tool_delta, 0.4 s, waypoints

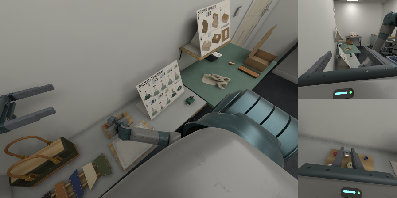R -267 768 398, -56 58 60, 73 0 68, 28. L -355 341 261, 86 7 50, 51 -12 -85, 128. Camera 832, 0 80 60, 100 0 0

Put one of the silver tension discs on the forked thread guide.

R469603404466501524472 L500500500500500500500
